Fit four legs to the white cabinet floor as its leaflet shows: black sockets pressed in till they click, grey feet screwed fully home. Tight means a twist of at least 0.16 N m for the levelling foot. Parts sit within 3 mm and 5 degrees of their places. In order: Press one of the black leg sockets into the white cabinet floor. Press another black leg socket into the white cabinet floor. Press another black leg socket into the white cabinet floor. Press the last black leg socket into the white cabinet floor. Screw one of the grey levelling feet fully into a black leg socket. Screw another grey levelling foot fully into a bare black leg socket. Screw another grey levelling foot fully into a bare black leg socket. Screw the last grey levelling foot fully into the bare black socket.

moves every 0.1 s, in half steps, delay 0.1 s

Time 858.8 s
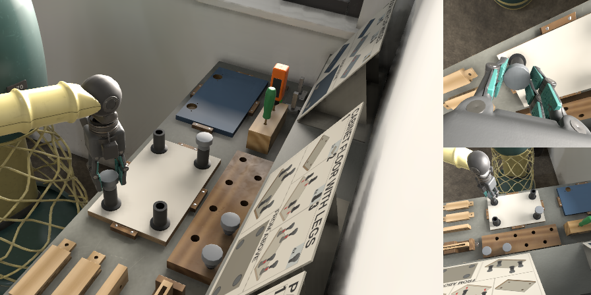C539 R449694452500600499596500528045e354618381

R500520500503580500500e501498502
R500520500503560500500
R500520500502540499500
R500520500500522500500
R500520500500510500500
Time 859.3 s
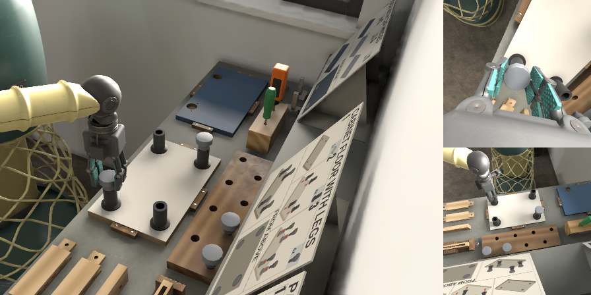C539 R449694452500600500598500480045e354615382

hold
hold
R500512500
R500506500500502500521
hold
hold
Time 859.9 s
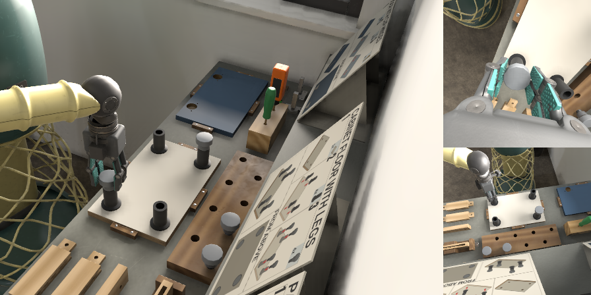C539 R449695452500600500598500478052e354615382

hold
R500496500500494500500
R500488500500472500500e498506497
R501480502500446500500e498508497
R501470502500424500500e496504498
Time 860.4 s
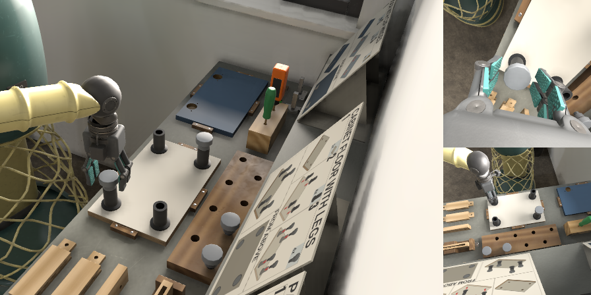C539 R449693451500600500600500492066e354616381

R503460500500408500500e496502498
R511468492498404501500e503508498
R523482484498404501500e512516499
R535494477500408500500e514520500
R545500470500408500500e520524500
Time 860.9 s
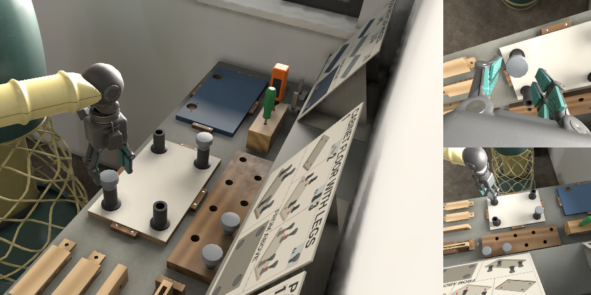C539 R453686449500600500570500571066e355619381

R547500469500408500500e524524503
R548504468500408500500e524526503
R547504469499412498500e525524504
R547506469499412498500e525522504
R547506469499412498500e526520506
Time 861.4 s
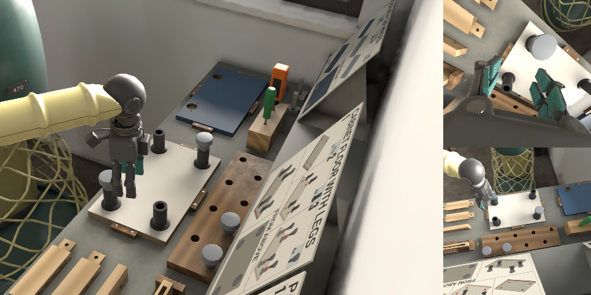C539 R465687440500600501492499600066e362625381

R547506469499412498500e523522505
R547506469499412498500e525520507
R545506470499412498500e525520507
R545508470499412498500e526518509
R547508469499410498500e530518511
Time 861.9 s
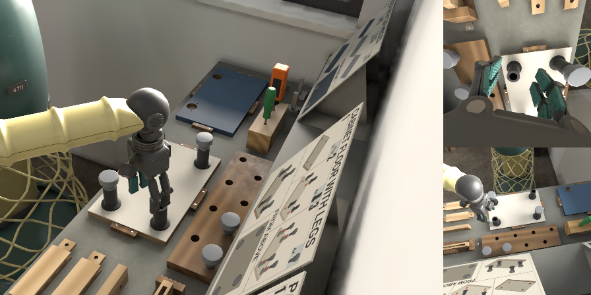C539 R478689431500600501420499561066e369631383

R547508469497410500500e531516512
R547508469497412500500e528516512
R546508472499414498500
R545510470499412498500
R547510469499412498500
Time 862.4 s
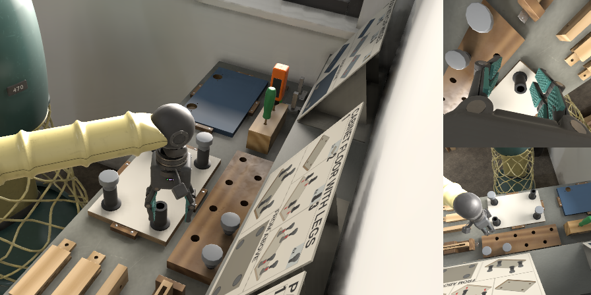C539 R491691422500600500402500481066e377635387

R547510469499412498500
R545510470499412498500
R547512469499416498500e533520518
R552514466499426498500
R551516468499448498500
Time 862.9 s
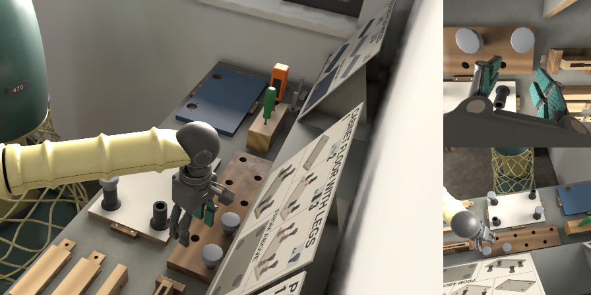C539 R503694413500600501447501415066e387640392

R543512471497478500500
R532510480
R521508488499500498500
R510506493
hold
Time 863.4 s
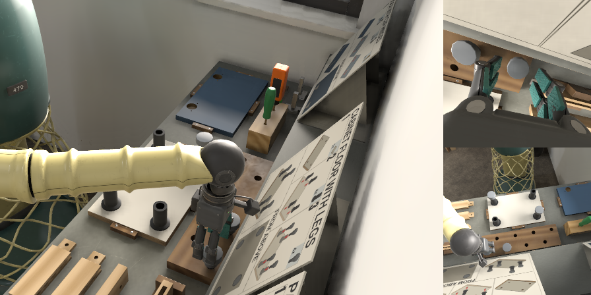C539 R512697407499600501462500408066e393642397

hold
hold
hold
R500510500
R500520500
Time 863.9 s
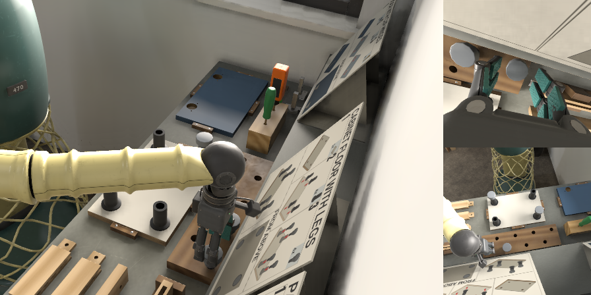C539 R513698407500600500462500408066e393642397

R500530500
R500532500
R500524500
R500512500499500498460
R500506500499500498460
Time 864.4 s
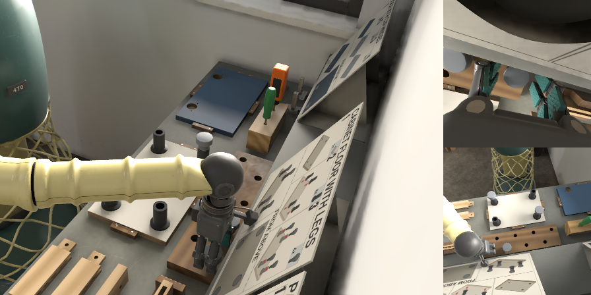C539 R513705407500600500462500408066e393645396

R498504501500500500460
R500502503500500500490
R501502502500500500490
R500502500500500500490
hold
hold
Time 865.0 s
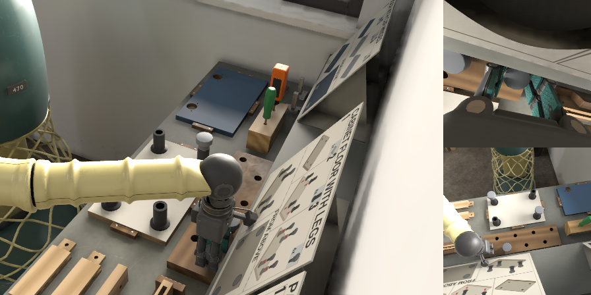C539 R513705407501600500461500408045e393645396

hold
R500492500
R500482500
R500466500
R498456504
R487452517
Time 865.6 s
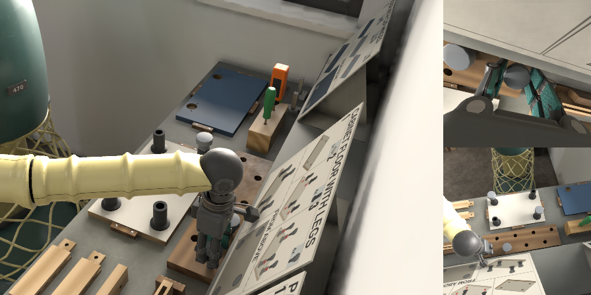C539 R513699407501600500461500408045e392642396

R473456534501498502500
R460456551501490502500e477480485
R453456561500480500500e472484481
R447460567500468500500
R447464570501462502500
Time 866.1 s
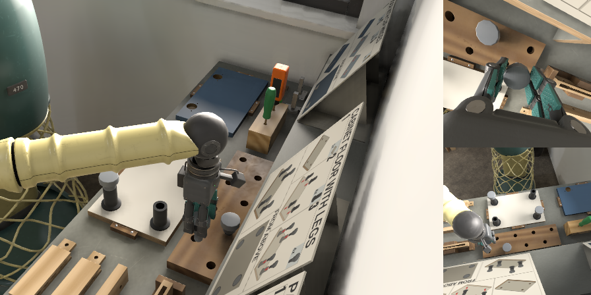C539 R502687421501600499475500403045e385636392

R447470570500460503500
R447474570500458503500
R451482562501458502500
R460490551502460503500e487504492
R472500537501466502500
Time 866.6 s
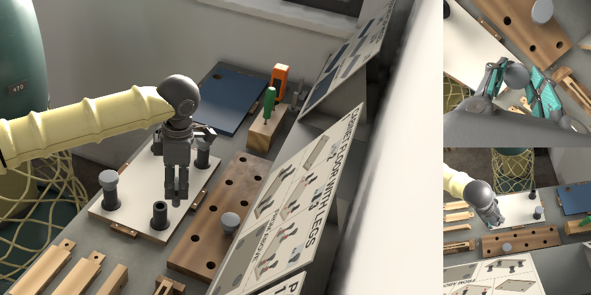C539 R489681438501600499513499401045e379633389

R483506524501474502500
R492504513501486502500
hold
R501500502500498500500
hold
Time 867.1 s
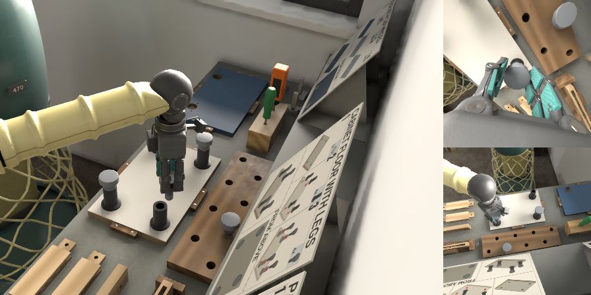C539 R486682441500600500526500403045e379634388

R500500500
R497500500
R487504492
R478506486
R477508485
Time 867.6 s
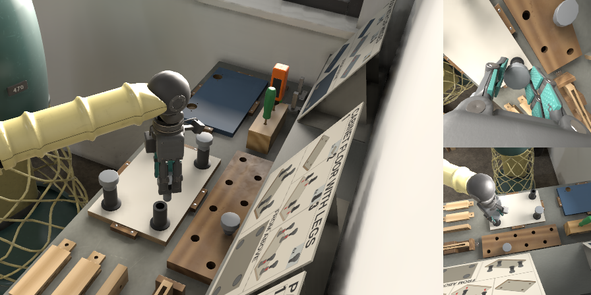C539 R484683440500600500526500403045e376634387

R482510488
R492510496
R497508500
R500512500
R500514500
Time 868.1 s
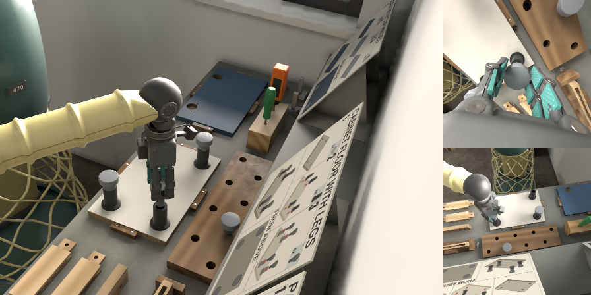C539 R481686438500600500526500403045e374636385

R500508500
hold
hold
hold
hold
R500510500
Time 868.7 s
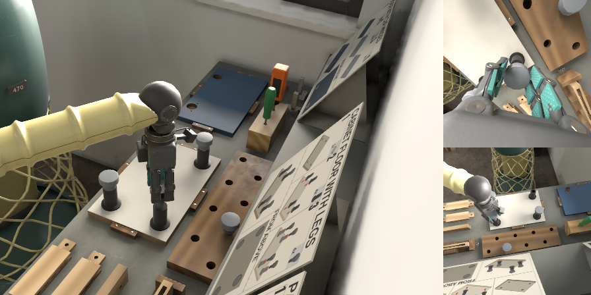C539 R481687438500600500526500403045e374636385

R500520500
R500522500
R498514501500502500500
R498506501500512500500
R500502500500528500500e499506498
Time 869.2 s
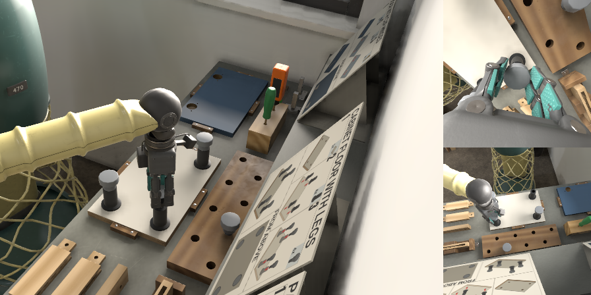C539 R481691438500600500522500402045e374638385

R500502500500558500500
R500502500500584500500
R500502500500596500500e497494500
R500502500500600500500
R500502500501600502500
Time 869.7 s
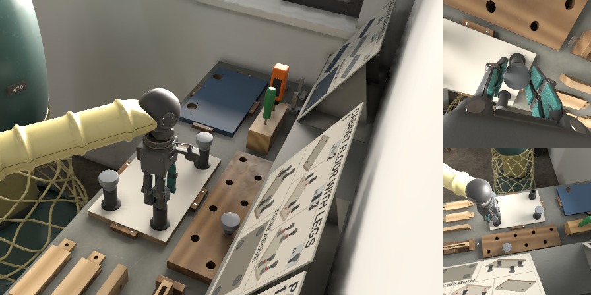C539 R481691438501600500449500414045e373637385

R500502503501598502500e501492502
R500502503500600500500
R500502503500600500500
R501502502503598500500e497496500
R501502502503600500500
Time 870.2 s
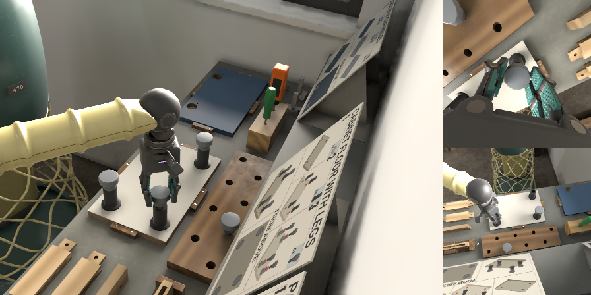C539 R481691438500600500400500491045e373633385

R501502502502600499500
R500502503500598500500e497494500
R500502503502600499500
R501502502502598499500
R501504502502600499500
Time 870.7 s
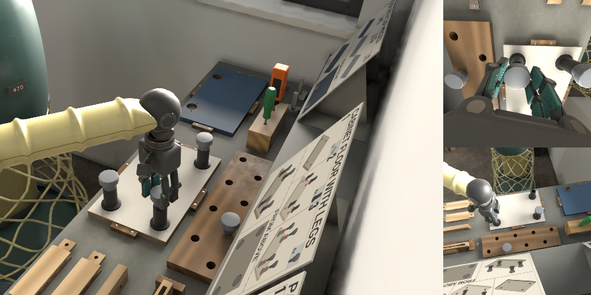C539 R481691438500600499435501576045e373630386

R501504502502600499500
R501504502502600499500e498492501
R501504502503598500500
R501504502503600500500
R500504503502600499500e498490501
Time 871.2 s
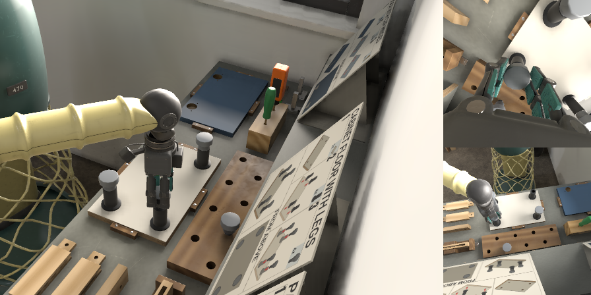C539 R481692438500600499523501597045e373626387

R500504503502600499500
R501504502502600499500
R501504502503600500500
R501504502502602499500e496490501
R501504502502604499500
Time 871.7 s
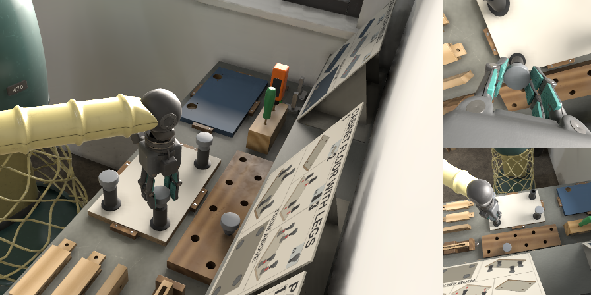C539 R481692438500600499593501537045e373621388

R501504502502602499500
R501504502502568499500
R501504502502526499500
hold
hold
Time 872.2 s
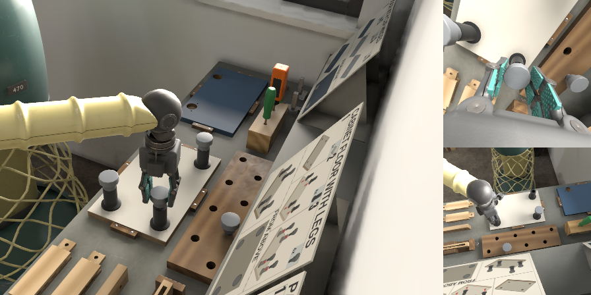C539 R481692438499600500599501486045e373618389

R500500500500500500500
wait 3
R501500502499488498512
R501502502500470497500
R500500500502440499500
R498500501500414500500
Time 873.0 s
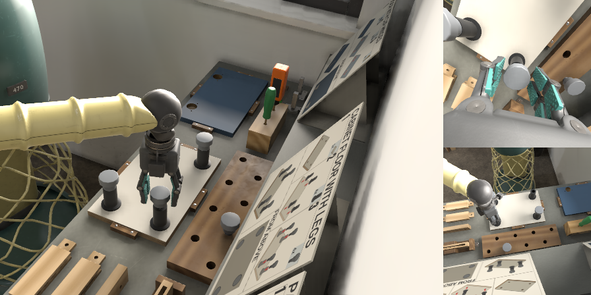C539 R481692438500600500600500503057e373620388

R500498500498402501500e501522494
R501498502498398501500
R500500500500398500500
R500500500500400500500
R498500501500400500500e498520494
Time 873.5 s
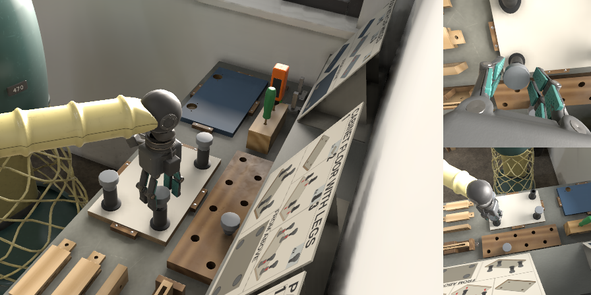C539 R481692438500600500557500582057e373624387

R500500500500398500500
R500500500500398500500
R500500500499398498500
R501500502499400498500e498522494
R500500500500400500500
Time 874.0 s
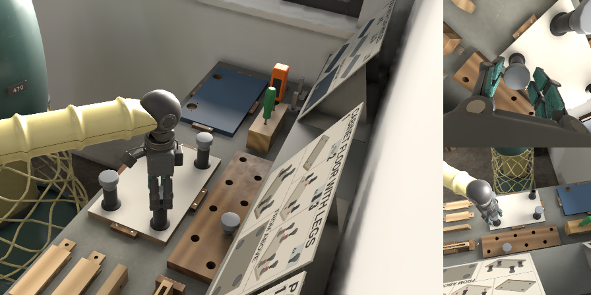C539 R481692438501600500465500594057e373629386

R500502500498398501500
R501498502498398501500
R500498503500398500500e500516497
R500500500500400500500
R500502500500400500500
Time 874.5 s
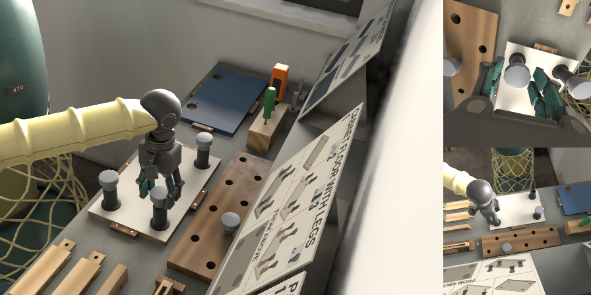C539 R481692438500600500403500525057e373633385

R501498502500398500500e502512499
R501498502499400498500
R500500500497400500500
R500500500498398501500e502514499
R500500503500398500500
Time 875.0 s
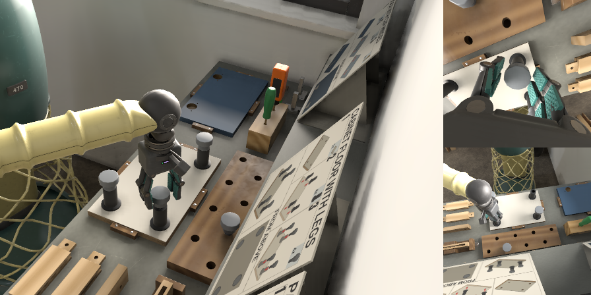C539 R481692438500600500425500434057e373636385

R500502500500400500500
R500500500498400501500
R501498502498400501500e502514499
R501498502500422500500
R500502500500448500460
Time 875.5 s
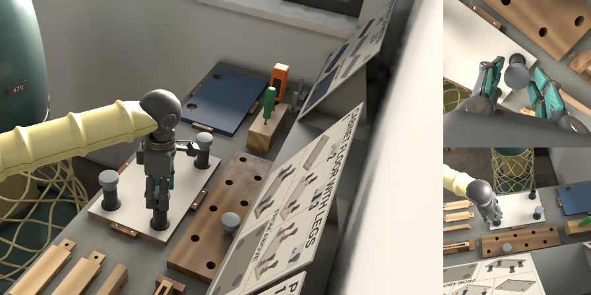C539 R481692438500600500508500400057e374639385

R500502500499482498460
R498502501499514498460
R498500501500550500490
R500500500501582502490
R500500500501596502490e501494502
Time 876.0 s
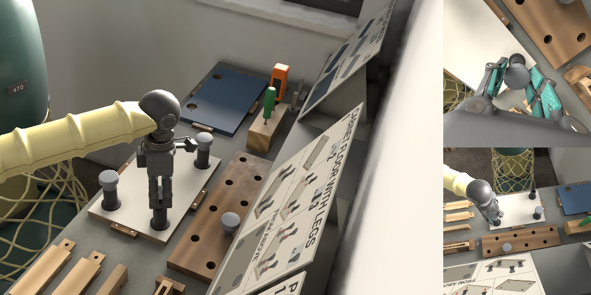C539 R481692438500600500497500400045e374637385

R500500503500598500500
R500500503500600500500
R500500503501600502500e501492502
R500500503503598500500
R498500501502600499500
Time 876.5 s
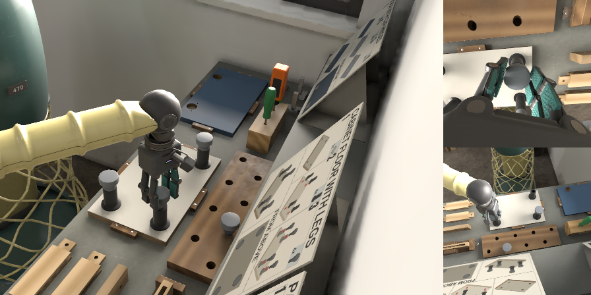C539 R481692438500600499417500444045e373635385

R500500503502600499500e497494500
R501500502503600500500
R501500502503598500500
R501500502502598499500e497494500
R500500503502600499500
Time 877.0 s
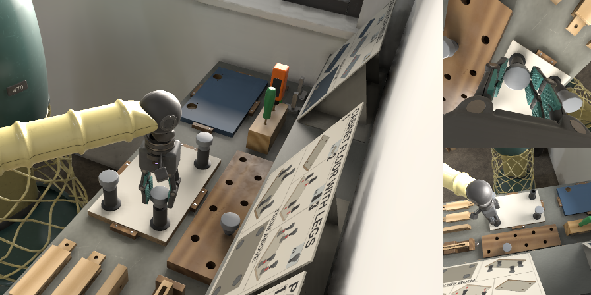C539 R481692438500600500406500534045e373632385

R501500502502598499500
R501502502500600500500
R501502502500600500500e498490501
R501502502502598499500
R500502500502600499500
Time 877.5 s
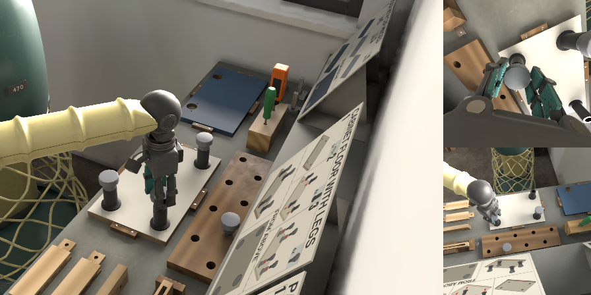C539 R481692438500600500473500596045e373628386

R501502502502600499500e500488503
R501502502502600499500
R501502502502598499500
R501502502502598499500e498490501
R501502502502602499500
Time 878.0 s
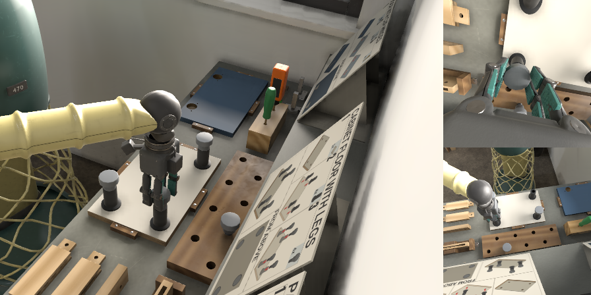C539 R481692438500600499562500578045e373624387

R500502500502602499500
R501502502502604499500e497486502
R501502502502604499500
R501502502502578499500
R501502502502534499500
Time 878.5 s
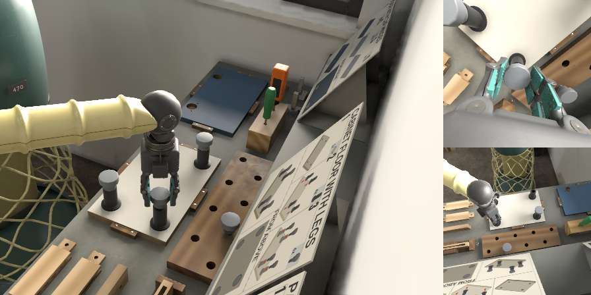C539 R481693438500600500600500494045e373619389

hold
hold
R500500500500500500500
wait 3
R501500502500488500512
R501500502500470500500
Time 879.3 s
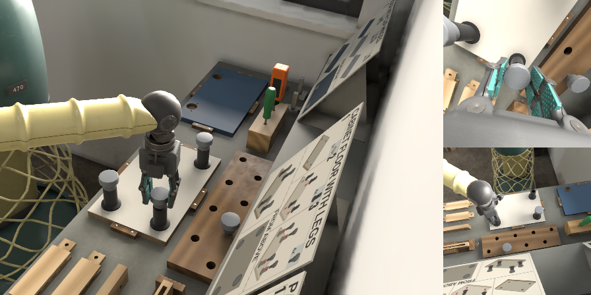C539 R481693438500600500599500487045e373619389

R501500502500440500500
R500498500500414500500
R498498501500402500500e497522492
R498498501500400500500
R500502500500398500500
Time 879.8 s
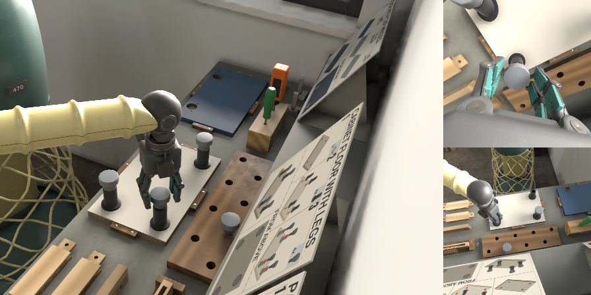C539 R481692438500600500584500554057e373623387

R502500499499398498500
R500500500500398500500e498520494
R498500501500400500500
R500500500500400500500
R500498500500400500500e499518496
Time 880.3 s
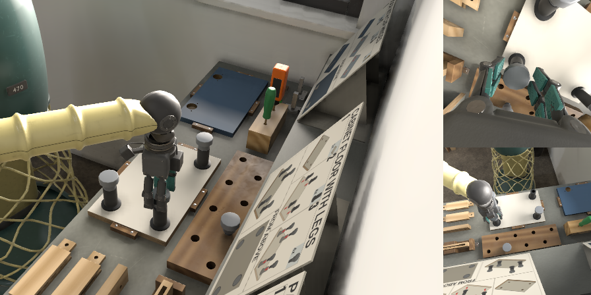C539 R481693438500600500503500600057e373627386

R501498502500398500500
R500502500500400500500
R500500500499398498500
R501498502499400498500e500516497
R501498502498400501500
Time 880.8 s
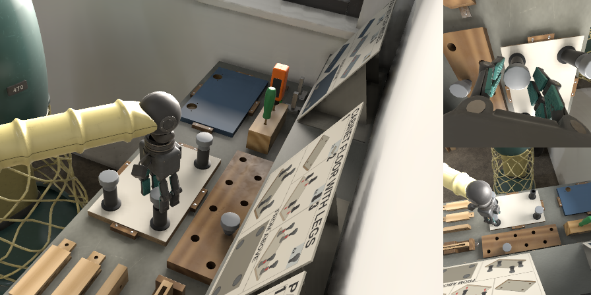C539 R481692438501600500419500559057e373632385

R500502500498400501500
R500500500500398500500e500516497
R498500501500398500500
R501500502499398498500
R501500502499398498500
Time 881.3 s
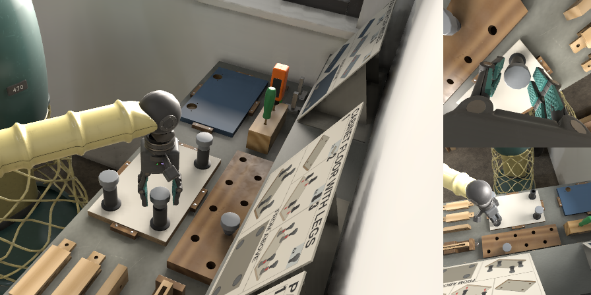C539 R481692438500600500405500468057e373635385

R500500500498398501500e502514499
R500500500498400501500
R501500502500400500500
R500498503500398500500e502512499
R498500501499400498500
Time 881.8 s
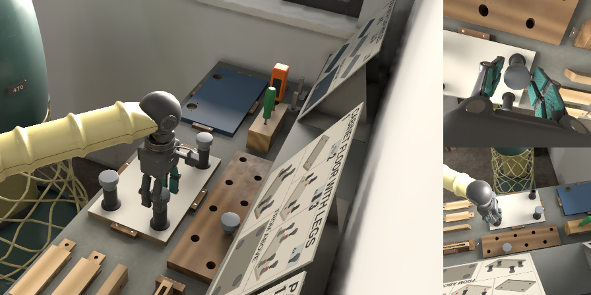C539 R481692438500600500473500404057e374638385

R500502500499422498500
R500500500498450501460
R501498502498482501460
R501500502500512500460
R500502500500550500490
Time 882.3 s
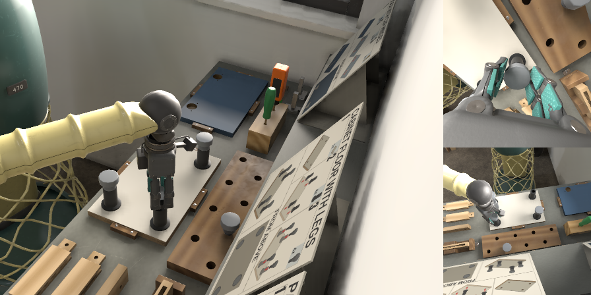C539 R481692438500600500521500402045e374638385

R500502500500582500490e500500500
R500502500500596500490
R500502500500600500500
R498502501500600500500
R500502503500600500500e497496500
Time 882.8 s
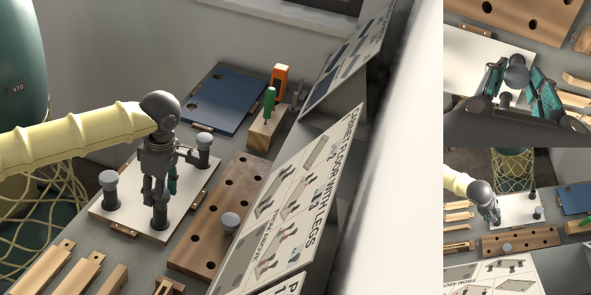C539 R481693438500600500444500417045e373636385

R501502502503600500500
R501502502503600500500
R500502503502598499500
R500502503502598499500e497494500
R501502502502598499500
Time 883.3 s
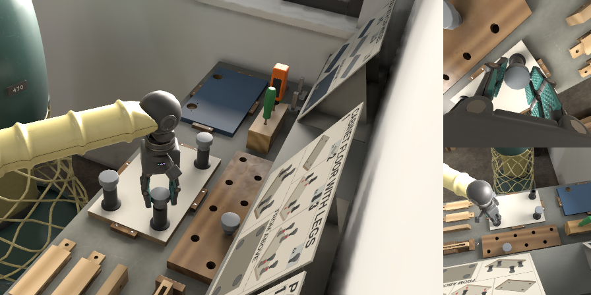C539 R481693438500600499400500497045e373633385

R501502502503600500500
R501502502502600499500e497494500
R500502503502600499500
R501502502502600499500
R501502502502600499500
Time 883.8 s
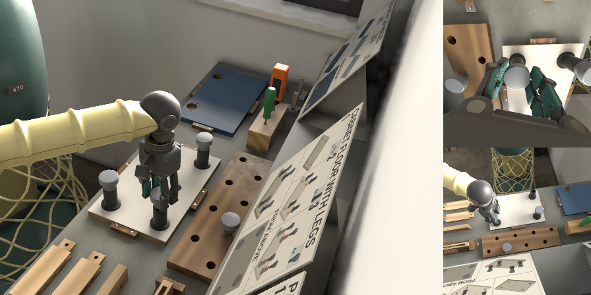C539 R481693438500600500439500579045e373630386

R501502502502600499500e498492501
R501502502502598499500
R501502502502598499500
R501502502502600499500e498490501
R501502502502600499500
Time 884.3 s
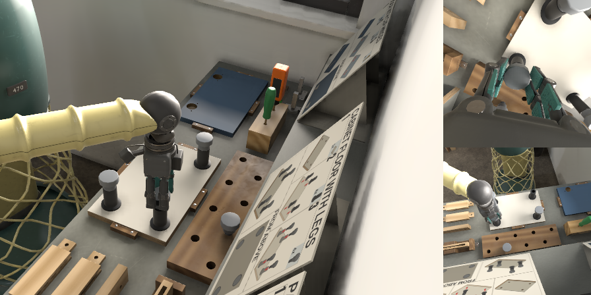C539 R481693438500600499529501596045e373626387

R501502502502600499500
R501502502502600499500
R501502502502602499500e498490501
R501502502502604499500
R501502502502602499500
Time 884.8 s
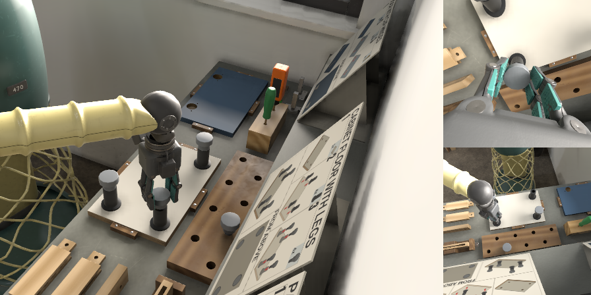C539 R481693438500600499595500531045e373621388

R501502502502576499500
R501502502502534499500
R500502500502508499500
hold
R501502502502500499512
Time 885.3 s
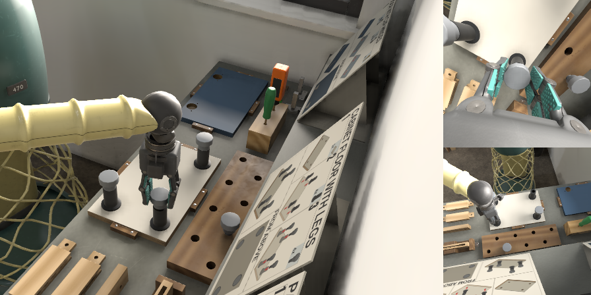C539 R481693438500600500599500486045e373619389

R501502502502492499500
R500500500500480500500
R498496501499454498500e497512495
R500498503499422498500
R500500500500404500500
